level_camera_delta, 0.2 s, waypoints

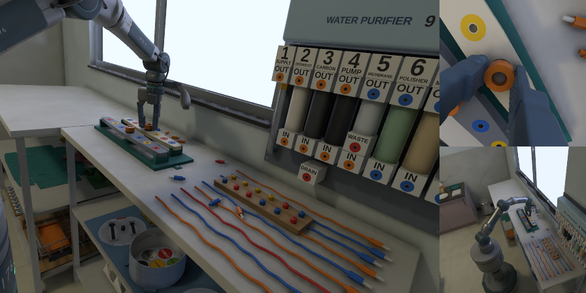R -226 290 961, 0 100 1, 100 0 0, 30. Base. Camera 1197, 5 33 94, 99 -15 0

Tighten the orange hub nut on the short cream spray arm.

R501501497499514500490 B500500500
